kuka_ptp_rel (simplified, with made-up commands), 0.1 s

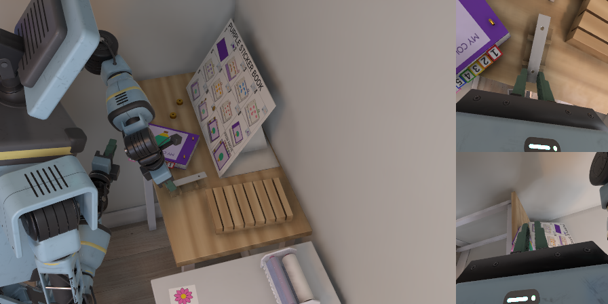R joints 16 12 -54 119 -31 -15 125, 341 108 889, 67 74 3, 5 -8 100, 12. L joints 110 0 -107 101 -118 77 98, 427 -82 855, 35 -5 -94, -16 -99 0, 21. Torso joints 431. Base. Camera -68 -1040 2154, 40 55 -73, 83 -55 4

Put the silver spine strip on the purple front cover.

L: PTP_REL {A1 0.78, A2 0.29, A3 1.44, A4 0.11, A5 1.48, A6 1.71, A7 1.80}
L: GRIP(13.4)
